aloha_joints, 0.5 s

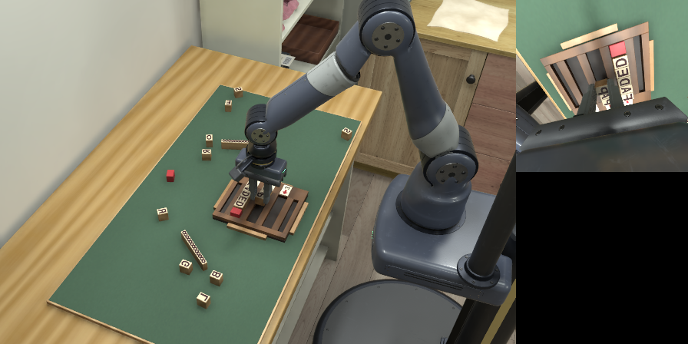R joints -15 35 99 0 46 -71, 454 106 62, 1 0 -100, 100 -7 1, 23. Torso joints 528. Base. Camera 151 1019 1079, 23 -68 -70, -94 -33 1
[-0.265, 0.609, 1.723, -0.006, 0.804, -1.236, 0.21, 0.528, 0.000, 0.000, 0.000]

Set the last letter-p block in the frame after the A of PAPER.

[-0.258, 0.646, 1.731, -0.007, 0.759, -1.242, 0.09, 0.528, 0.000, 0.000, 0.000]
